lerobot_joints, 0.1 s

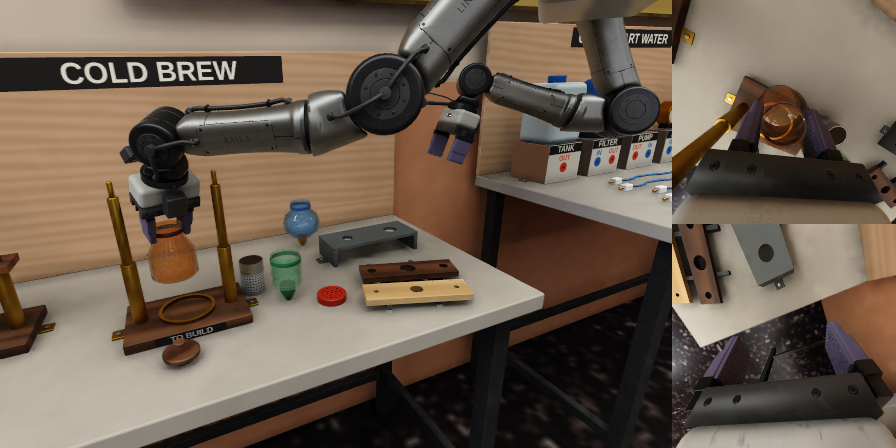R joints -27 -6 -21 133 -5 -91 155, 254 -77 215, 26 22 -94, 62 -79 -1, 94. L joints 33 18 13 51 24 -71 134, 621 450 159, 36 -15 -92, -37 -93 0, 48. Torso joints 508. Camera 68 888 386, 43 -84 -34, -90 -44 -3
{"right_j1.pos": -27.0, "right_j2.pos": -5.8, "right_j3.pos": -20.6, "right_j4.pos": 133.3, "right_j5.pos": -5.4, "right_j6.pos": -91.0, "right_j7.pos": 155.0, "right_grip.pos": 100, "left_j1.pos": 32.7, "left_j2.pos": 17.8, "left_j3.pos": 13.0, "left_j4.pos": 51.2, "left_j5.pos": 23.9, "left_j6.pos": -70.9, "left_j7.pos": 134.4, "left_grip.pos": 51, "t1.pos": 507.6}

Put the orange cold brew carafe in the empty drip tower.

{"right_j1.pos": -26.9, "right_j2.pos": -5.8, "right_j3.pos": -20.6, "right_j4.pos": 133.3, "right_j5.pos": -5.4, "right_j6.pos": -91.0, "right_j7.pos": 155.0, "right_grip.pos": 100, "left_j1.pos": 27.7, "left_j2.pos": 18.9, "left_j3.pos": 15.5, "left_j4.pos": 54.2, "left_j5.pos": 25.8, "left_j6.pos": -70.0, "left_j7.pos": 132.7, "left_grip.pos": 38, "t1.pos": 507.7}
